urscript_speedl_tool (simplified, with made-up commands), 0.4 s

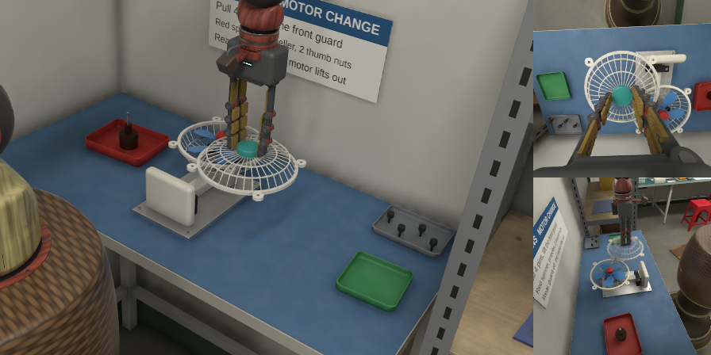R 22 571 1003, 0 100 -1, -84 1 55, 41. Base. Camera 1565, 5 54 84, 100 -9 0

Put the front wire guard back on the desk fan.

speedl(in_tool([-0.154, 0.160, -0.012, 0.00, 0.00, 0.00]), a=5)
rq_move(194)
set_base([0.000, 0.000, 0.000])
